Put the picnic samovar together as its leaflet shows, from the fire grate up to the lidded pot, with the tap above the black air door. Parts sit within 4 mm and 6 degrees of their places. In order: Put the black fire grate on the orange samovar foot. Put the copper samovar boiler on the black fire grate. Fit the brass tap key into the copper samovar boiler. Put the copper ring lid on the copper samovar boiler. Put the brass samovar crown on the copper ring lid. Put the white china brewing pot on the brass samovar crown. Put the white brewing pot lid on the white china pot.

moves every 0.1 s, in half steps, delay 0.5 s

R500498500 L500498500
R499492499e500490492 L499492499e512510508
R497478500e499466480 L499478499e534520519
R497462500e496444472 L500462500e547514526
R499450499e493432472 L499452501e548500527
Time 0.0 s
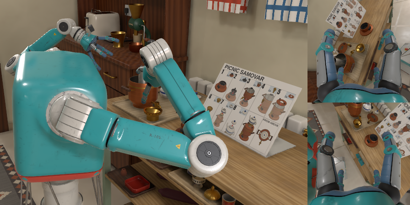C521 R510586512504563578583541463126t500427623i572500623m500572623r428500623e539603430 L457588618585550484493481402126t500573623i573500623m500427623r427500623e357609622

R499444499e494428476 L499444499e550488528
R500442500e496430480 L500442500500500500500e548478527
R500448500e495440485 L500448500e541476520
R500456500e493448483 L500456500e538480515
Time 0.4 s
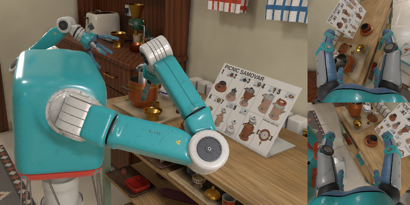C521 R510582512504563578583541463126t500427623i572500623m500572623r428500623e538596427 L456584618585550484493481402126t500573623i573500623m500427623r427500623e363611625

R500466500e492456482 L500466500e537490506
Re493470483 L500480500e537502504
R500494500 Le524508503
hold
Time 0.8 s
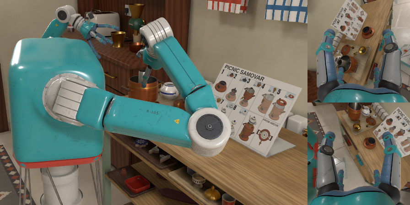C521 R510570512504563578583541463126t500427623i572500623m500572623r428500623e537581422 L456572618585550484493481402126t500573623i573500623m500427623r427500623e373607631

hold
hold
hold
B506500500
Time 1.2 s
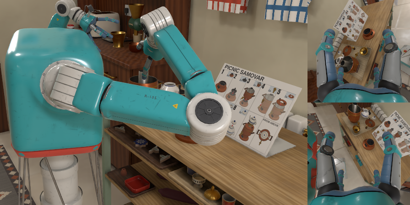C521 R510567512504563578583541462126t500427623i572500623m500572623r428500623e536574419 L456568618585550484493481402126t500573623i573500623m500427623r427500623e380606632

B520500500
B535500501
L511500502 B544500501
B545500501
B539500501
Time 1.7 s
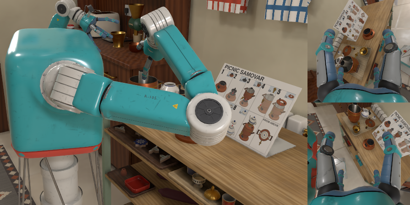C521 R510566512504563578583541463126t500427623i572500623m500572623r428500623e537574420 L456568618585550484493481402126t500573623i573500623m500427623r427500623e381606632

B525500501
B510500500
B503500496
B501500488
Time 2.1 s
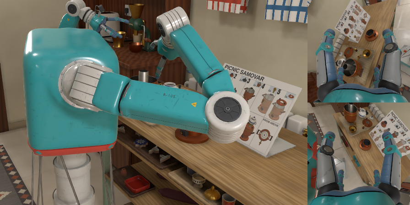C521 R526567517504563578583541463126t500427623i572500623m500572623r428500623e553574425 L472568623585551484493481402126t500573623i573500623m500427623r427500623e397606638

B500500478
B499500470
L499498499 B499500465
B499498460
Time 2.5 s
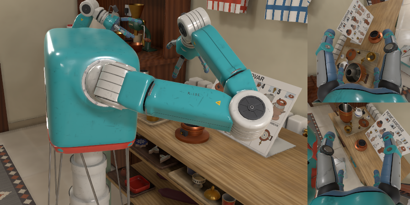C521 R533566519504563578583541463126t500427623i572500623m500572623r428500623e559574427 L480568625585550484493481402126t500573623i573500623m500427623r427500623e403606639

R501498499 B500497453
B500497447
B500496441
B500495437
